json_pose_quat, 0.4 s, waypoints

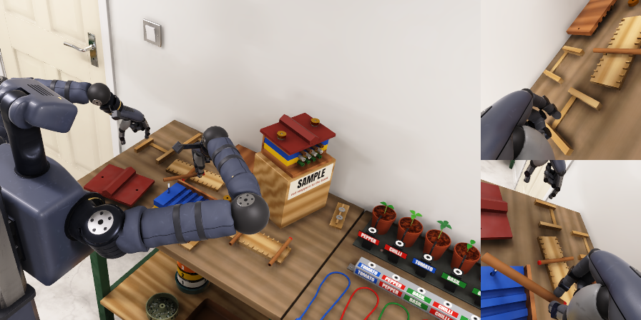R 502 -159 143, 0 0 -100, 61 79 0, 0, tips 15 36 124, 16 57 125, 6 45 65, -10 42 58, -22 41 53. L 560 166 92, 0 0 -100, -90 43 0, 48, tips 15 -4 124, 15 -89 125, 7 -44 74, -10 -40 66, -21 -39 60. Base. Camera -501 -908 1153, 68 41 -61, 56 -83 7
{"right": {"position": [0.502, -0.159, 0.143], "rotation": [0.000, -0.323, -0.946, -0.002], "gripper": 0.000, "thumb": [0.015, 0.036, 0.124], "index": [0.016, 0.057, 0.125], "middle": [0.006, 0.045, 0.065], "ring": [-0.010, 0.042, 0.058], "little": [-0.022, 0.041, 0.053]}, "left": {"position": [0.560, 0.166, 0.092], "rotation": [0.000, 0.533, -0.846, 0.002], "gripper": 0.048, "thumb": [0.015, -0.004, 0.124], "index": [0.015, -0.089, 0.125], "middle": [0.007, -0.044, 0.074], "ring": [-0.010, -0.040, 0.066], "little": [-0.021, -0.039, 0.060]}, "base": [0.000, 0.000, 0.000]}

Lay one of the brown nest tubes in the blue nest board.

{"right": {"position": [0.470, -0.132, 0.113], "rotation": [0.001, -0.062, -0.998, -0.002], "thumb": [0.016, 0.042, 0.122], "index": [0.017, 0.052, 0.124], "middle": [0.006, 0.045, 0.064], "ring": [-0.010, 0.041, 0.058], "little": [-0.021, 0.040, 0.053]}, "left": {"position": [0.560, 0.167, 0.093], "middle": [0.007, -0.044, 0.075]}}
